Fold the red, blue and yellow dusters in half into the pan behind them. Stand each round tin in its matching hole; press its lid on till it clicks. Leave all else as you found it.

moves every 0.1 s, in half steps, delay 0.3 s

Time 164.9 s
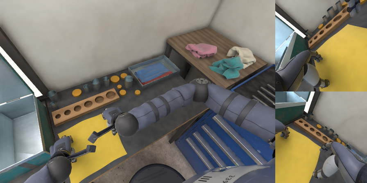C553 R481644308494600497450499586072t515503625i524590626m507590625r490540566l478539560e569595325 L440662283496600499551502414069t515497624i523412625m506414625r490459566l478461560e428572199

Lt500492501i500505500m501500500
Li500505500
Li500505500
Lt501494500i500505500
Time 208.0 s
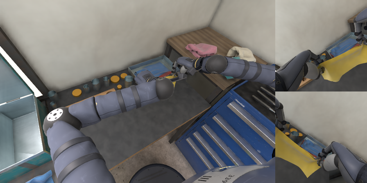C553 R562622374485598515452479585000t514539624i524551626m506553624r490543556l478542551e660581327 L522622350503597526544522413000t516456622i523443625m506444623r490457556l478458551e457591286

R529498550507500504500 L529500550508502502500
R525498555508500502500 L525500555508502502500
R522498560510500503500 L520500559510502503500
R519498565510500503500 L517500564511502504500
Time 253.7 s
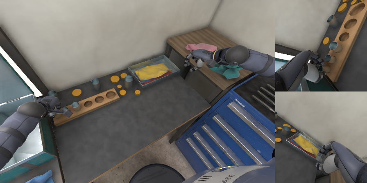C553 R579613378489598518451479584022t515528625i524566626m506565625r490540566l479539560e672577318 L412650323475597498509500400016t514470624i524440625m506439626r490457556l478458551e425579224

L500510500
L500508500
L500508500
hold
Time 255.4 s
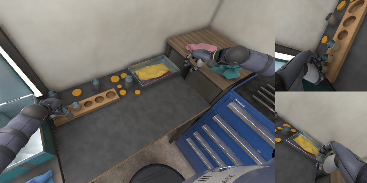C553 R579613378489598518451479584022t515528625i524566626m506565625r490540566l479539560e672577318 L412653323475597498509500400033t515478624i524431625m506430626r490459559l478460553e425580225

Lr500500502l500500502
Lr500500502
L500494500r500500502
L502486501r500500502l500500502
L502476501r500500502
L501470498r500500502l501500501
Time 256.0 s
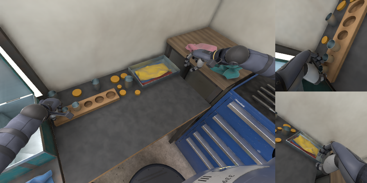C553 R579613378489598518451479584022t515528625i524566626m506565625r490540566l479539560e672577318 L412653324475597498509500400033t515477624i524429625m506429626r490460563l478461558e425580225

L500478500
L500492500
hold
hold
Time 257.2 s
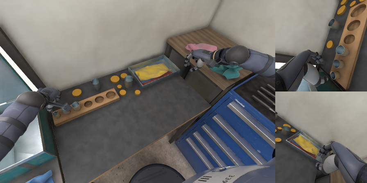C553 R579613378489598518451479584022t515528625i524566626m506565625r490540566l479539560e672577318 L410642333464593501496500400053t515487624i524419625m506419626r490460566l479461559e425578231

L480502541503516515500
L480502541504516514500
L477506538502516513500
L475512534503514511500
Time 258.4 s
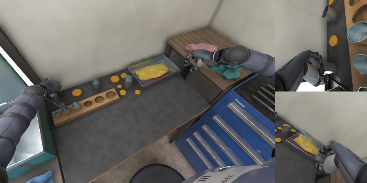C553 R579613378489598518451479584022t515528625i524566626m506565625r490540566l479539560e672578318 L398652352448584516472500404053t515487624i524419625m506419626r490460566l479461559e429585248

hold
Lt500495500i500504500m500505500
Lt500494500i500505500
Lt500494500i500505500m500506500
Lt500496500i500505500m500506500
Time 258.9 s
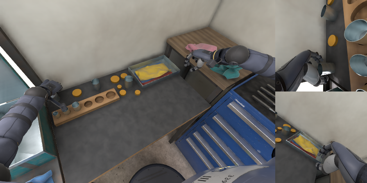C553 R579613378489598518451479584022t515528625i524566626m506565625r490540566l479539560e672578318 L398652352448584516472500404052t515487624i524420626m506419626r490460566l479461559e430585248

Lt500496500i500506500m500506500
Lt500496500i500506500m500506500
Lt500501500i500506500m500501500
Lt500494499i499503499m500503498
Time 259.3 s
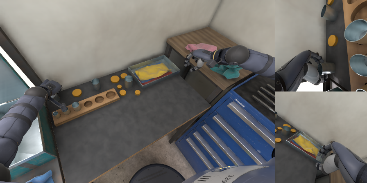C553 R579613378489598518451479584022t515528625i524566626m506565625r490540566l479539560e672578318 L398652352448584516472500404039t515481624i524427626m506427626r490460566l479461559e430585248

Lt501487498i499504499m500506498r500500497l500500498
Lt501483497i499505499m500507498
Li499506499r500500497l501500497
Lt501484496i499508498m500509497r500500497
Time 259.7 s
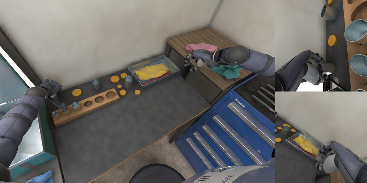C553 R579613378489598518451479584022t515528625i524566626m506565625r490540566l479539560e672578318 L398652352448584516472500404036t515480624i524429625m506429625r490460564l479461558e430585248

Li499509498l501499498
Lr500500497l500500498
Lt502483496r500500497l500500498
Ll500500498
Lr500499497l500499498
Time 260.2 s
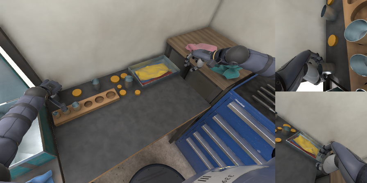C553 R579613378489598518451479584022t515528625i524566626m506565625r490540566l479539560e672578318 L398652352448584516472500404035t515479624i524429625m506429625r490460561l479460555e430585248

Lt502482496m500509497l500499498
L502494501l500499498
L504486500
L510478499t501482496r500499499l500499499
L517474498
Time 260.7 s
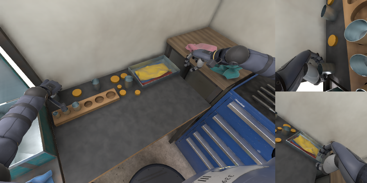C553 R579613378489598518451479584022t515528625i524566626m506565625r490540566l479539560e672578318 L398652352448584516472500404035t515479624i524429625m506429625r490459557l478459552e430585248

L529472498500498500500
L540474497499494497500r499499499
L548478496499492497500
L554482498501490498500e497490496
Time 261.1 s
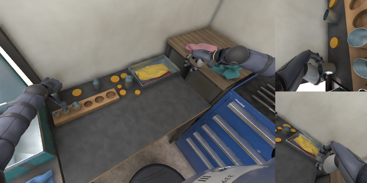C553 R579613378489598518451479584022t515528625i524566626m506565625r490540566l479539560e672578318 L402647351448584515472500404035t515479624i524429625m506429625r490458556l478458551e428583246

L554488498501490498500
L553490499499490497500
L554494505498490499500
L556494510500488500500
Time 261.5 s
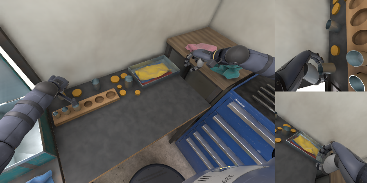C553 R579612378489598518451479584022t515528625i524566626m506565625r490540566l479539560e672577318 L413643351448585512479501402035t515479624i524429625m506429625r490457556l478458551e428581245

L556496510500488500500
L554494509500488500500
L553496507500486500500
L549498502500486500500
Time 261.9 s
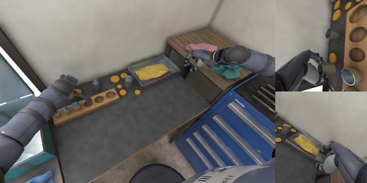C553 R579613378489598518451479584022t515528625i524566626m506565625r490540566l479539560e672577318 L424642352448585507488501401035t515479624i524429625m506429625r490457556l478458551e429583248

L547500494500486500500
L545502484499484502500
L544504474497484501500
L542506469498486499500e503502506
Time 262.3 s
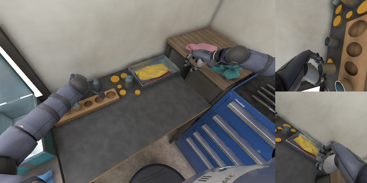C553 R579613378489598518451479584022t515528625i524566626m506565625r490540566l479539560e672577318 L435641352447585502498501400035t515479624i524429625m506429625r490457556l478458551e431585253

L534510471500490500500
L522512476500494500500
L511514483
L505512491
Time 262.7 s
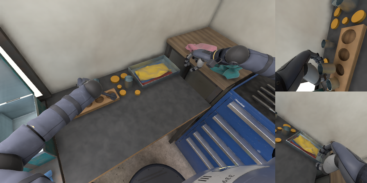C553 R580612378489598518451479584022t515528625i524566626m506565625r490540566l479539560e672577318 L444643346447585496508501400035t515479624i524429625m506429625r490457556l478458551e432587254

L502508496
hold
hold
hold
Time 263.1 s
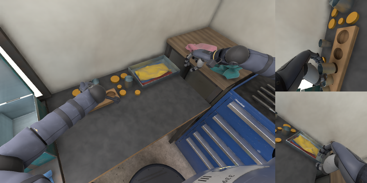C553 R579613378489598518451479584022t515528625i524566626m506565625r490540566l479539560e672577318 L446645344447585496510501400035t515479624i524429625m506429625r490457556l478458551e432588253

hold
L501500498501500498500
L503500499502500496500
L503502499
L501506498
L500508500
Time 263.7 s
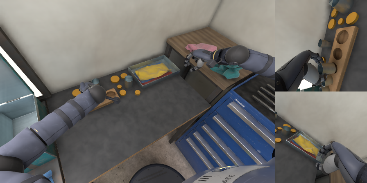C553 R579613378489598518451479584022t515528625i524566626m506565625r490540566l479539560e672577318 L446645344448586496509501400035t515479624i524429625m506429625r490457556l478458551e432588253

L500510500
L500510500
L500510500
L500510500
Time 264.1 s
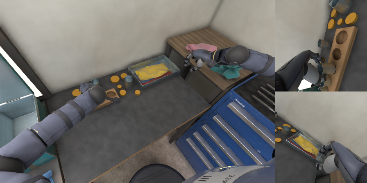C553 R579613378489598518451479584022t515528625i524566626m506565625r490540566l479539560e672577318 L446647344449586496510501400035t515479624i524429625m506429625r490457556l478458551e432589253

L500510500
L500508500
L500508500
L500508500i499509498m500508498r500499500
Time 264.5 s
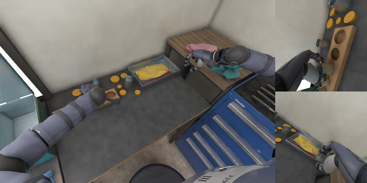C553 R579613378489598518451479584022t515528625i524566626m506565625r490540566l479539560e672577318 L446649344449586496510501400035t515479624i524429625m506429625r490457556l478458551e433590253

L501506498
hold
hold
hold
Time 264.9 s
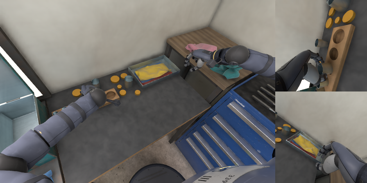C553 R579613378489598518451479584022t515528625i524566626m506565625r490540566l479539560e672577318 L446651344449586496509501400035t515479624i525429625m506429625r490457556l478458551e433591253

Lt501491499i499505499m500504499
Lt499500500i500501500m500501500
Lt500501500i500498500m500498500
Lt500502500i500497500m500497500
Lt500503500i500496500m500496500
Lt500508500i500491500m500492500r500501502l500501501
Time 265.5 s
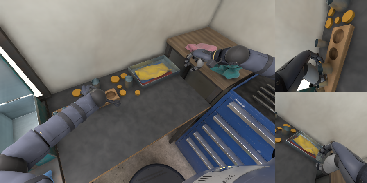C553 R579613378489598518451479584022t515528625i524566626m506565625r490540566l479539560e672577318 L446651343449586496509501400037t515481624i525429626m506429626r490457556l478458551e433591253

Lt500506500r500500504l500500503
L500500500i499495500r500501504l500501504
Lr500503504l501503504
Lr500503504l501502505
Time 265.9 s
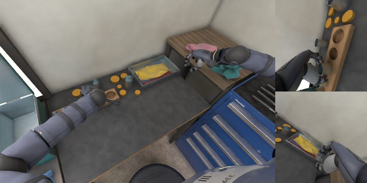C553 R579613378489598518451479584022t515528625i524566626m506565625r490540566l479539560e672577318 L446651343449586496509501400052t515487624i525420626m507421626r490458558l478459552e433591253

Lr500501504
L500500500r500499503
L500496500r500500502l500500502
L500490500r500500502
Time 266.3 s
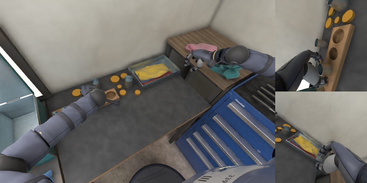C553 R579613378489598518451479584022t515528625i524566626m506565625r490540566l479539560e672577318 L446651343449586496510501400054t515488624i524419626m507419626r490460563l478461557e433591253

L500480500
L500470500
L500472500
hold
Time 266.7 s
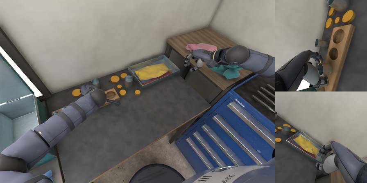C553 R579613378489598518451479584022t515528625i524566626m506565625r490540566l479539560e672577318 L446650343449586496510501400054t515488624i524419626m507419626r490460565l478461560e433590253

hold
hold
L499488511499498493500t500503500i500496500m500496500
L499478522501496485500
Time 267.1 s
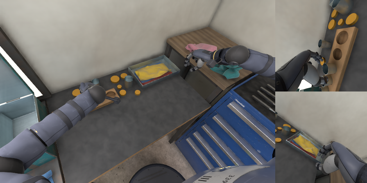C553 R580613378489598518451479584022t515528625i524566626m506565625r490540566l479539560e672577318 L446645343449586496509501400054t515488624i524419626m507419626r490460566l478461560e432589253

L497476539502494476500e504486518
L497482551503492470500e508488527
L499486556503490470500
L501492553503492474500
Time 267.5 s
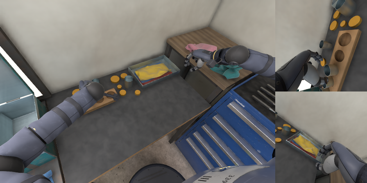C553 R579613378489598518451479584022t515528625i524566626m506565625r490540566l479539560e672577318 L446643347456589496512501401060t515491624i524416626m507416626r490460566l478461560e433587255

L504498550505492478500
L508500548506492481500
L511500547505494482500
L510502549505494482500
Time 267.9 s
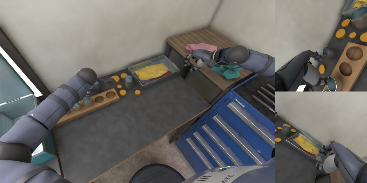C553 R579613378489598518451479584022t515528625i524566626m506565625r490540566l479539560e672578318 L447641360478597495519500402061t515491624i524415626m507415626r490460566l478461560e436587262

L509504546505494482500
L505508541504494484500
L502518533505494487500
L502530526504496489500
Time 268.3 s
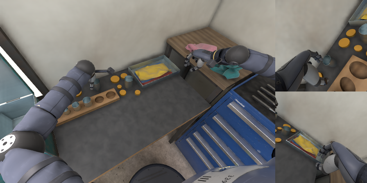C553 R580613378489598518451479584022t515528625i524566626m506565625r490540566l479539560e672578318 L450641369490599498523500403061t515491624i524415626m507415626r490460566l478461560e441589269

L501538514
L500534504
L500526500
L498516499
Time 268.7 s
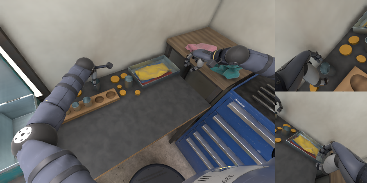C553 R579613378489598518451479584022t515528625i524566626m506565625r490540566l479539560e672578318 L451646376500600500526500404061t515491624i524415626m507415626r490460566l478461560e445592273

L500508500
hold
hold
hold
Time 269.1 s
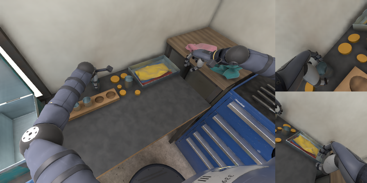C553 R579613378489598518451479584022t515528625i524566626m506565625r490540566l479539560e672578318 L451651377500600500526500404061t515491624i524415626m507415626r490460566l478461560e446594274

Lt500494500i500505500m500505500
hold
Lm500505500
Lt500496500i500505500m500505500
Lt500496500i500505500m500506500
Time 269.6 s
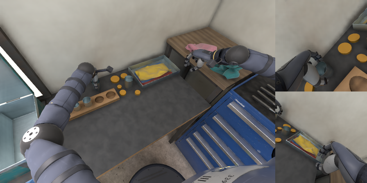C553 R579613378489598518451479584022t515528625i524566626m506565625r490540566l479539560e672578318 L451651377500600500526500404053t515487624i524419626m507419626r490460566l478461560e446594274

Li500505500m500506500
Lt500496500i500505500m500506500
Lt500501500i500506500m500501500
Lt501498500i500501500m500502499
